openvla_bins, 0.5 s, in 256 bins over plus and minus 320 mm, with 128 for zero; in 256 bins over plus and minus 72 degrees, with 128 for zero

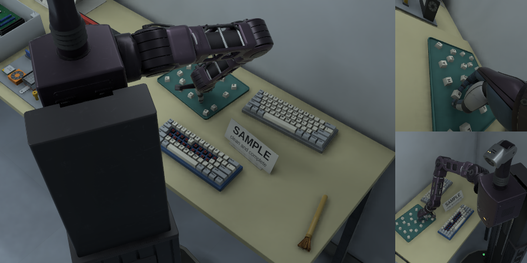R 12 -118 1724, 2 65 76, 4 -76 65, 11, tips 13 23 104, 13 56 105, 6 36 62, -8 33 55, -18 33 50. Base. Camera 1260, -2 -64 -76

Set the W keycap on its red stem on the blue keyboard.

128 128 128 128 128 128 8 128 130 128 128 125 128 128 128 128 128 128 128 128 128 128 128 128 128
